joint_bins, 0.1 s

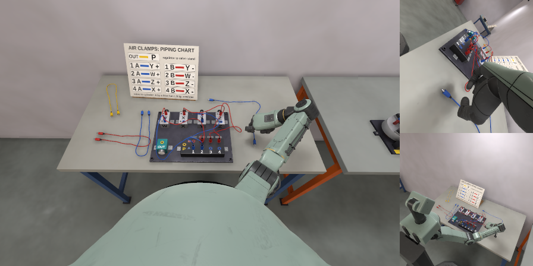R joints 40 38 64 41 -108 -119, 612 -286 68, 29 -3 -96, 10 100 0, 13, tips 22 34 129, 23 79 131, 8 52 89, -13 48 80. Torso joints 703. Base. Head 0 56. Camera 101 0 811, 56 0 -83, 0 -100 0

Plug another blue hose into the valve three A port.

128 127 130 128 129 131 27 128 129 128 128 127 128 128 128 128 128 128 128 128 128 128 128 128 128
